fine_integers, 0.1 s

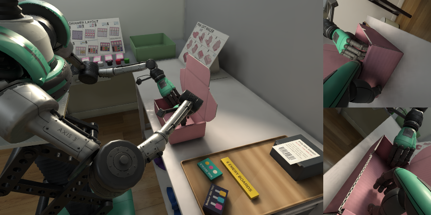R 503 -53 811, 14 -1 -99, 0 100 -1, 34, tips 15 22 124, 21 72 125, 4 71 126, -13 71 121, -27 74 109. L 524 124 803, 48 -12 -87, 11 99 -8, 4, tips 16 -49 122, 21 -68 125, 4 -67 125, -12 -66 121, -28 -66 109. Base. Camera 274 -613 1346, 20 78 -59, 96 -27 -3
50307,-5307,81084,14,29982,-157,3415,1468,2217,12438,2126,7163,12543,448,7102,12581,-1263,7139,12132,-2699,7360,10905,52440,12353,80265,1142,26280,-1451,367,1589,-4867,12195,2059,-6786,12451,353,-6682,12485,-1208,-6602,12120,-2769,-6609,10946,0,0,0

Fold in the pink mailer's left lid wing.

50866,-5197,80027,-125,29948,16,3387,1484,2185,12435,2122,7168,12541,450,7096,12585,-1259,7128,12127,-2706,7374,10905,52455,12124,80340,1140,26284,-1465,0,1589,-4959,12151,2060,-6740,12457,352,-6685,12489,-1209,-6607,12126,-2760,-6622,10941,2,-5,0
